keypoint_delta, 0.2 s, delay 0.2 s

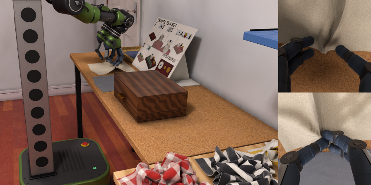R -116 435 1573, 7 99 11, 93 -10 35, 0, tips 0 -1 143, 12 4 148, -12 13 142. L -172 443 1743, 8 100 -4, -93 6 -36, 35, tips 0 27 145, 12 -26 147, -12 -25 147. Base. Camera 1263, 1 35 94, 100 -3 0

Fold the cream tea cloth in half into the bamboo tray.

R500500500t500520487i500475486m500494498 L506512500495498500487502497t500499500i500500500m500500500
